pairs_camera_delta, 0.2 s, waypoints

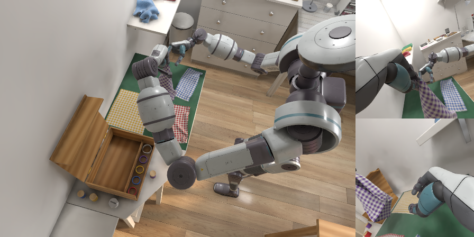R -31 -347 1506, -27 95 -15, -96 -28 -5, 29, tips 21 33 153, 30 83 155, 6 83 154. L -66 -280 1222, 12 13 98, -16 98 -11, 0, tips 19 -47 154, 30 -60 154, 5 -61 155. Base. Camera 1328, 9 -48 -87

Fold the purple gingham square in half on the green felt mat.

R: position x=+0 y=+0 z=+0 grip=-1 thumb thumb_x=+0 thumb_y=+0 thumb_z=+0 index index_x=+0 index_y=+0 index_z=+0 middle middle_x=+0 middle_y=+0 middle_z=+0 | L: position x=-1 y=+1 z=-1 rotation rx=-0.5 ry=+2.7 rz=+5.0 thumb thumb_x=+3 thumb_y=-12 thumb_z=-4 index index_x=-1 index_y=+6 index_z=-2 middle middle_x=+0 middle_y=+3 middle_z=-2
